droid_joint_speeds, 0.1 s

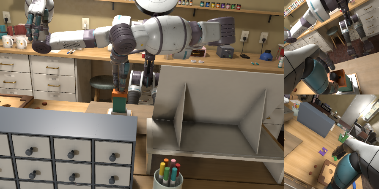R joints 31 77 56 123 89 -106 23, 478 -532 327, 0 0 -100, 100 0 0, 119, tips 21 -13 152, 30 130 154, 6 130 155. L joints 143 12 -101 82 144 -89 -95, 639 -131 169, 0 2 -100, 95 33 1, 39, tips 21 -28 153, 33 -87 154, 9 -88 154. Torso joints 281. Base. Camera 1611 -32 554, -92 0 -40, -3 100 8

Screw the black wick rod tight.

[-0.01, -0.03, -0.01, 0.02, -0.02, 0.00, -0.01, 0.00, 0.000, 0.000, 0.000, 0.000, 0.000, 0.000, 0.000, 0.000, 0.000, 0.29, 0.45, -0.32, 0.66, -0.06, 1.47, 1.64, 0.67, 0.000, 0.000, 0.000, 0.000, 0.000, 0.000, 0.000, 0.000, 0.000, 0.014, 0.000, 0.000, 0.00]
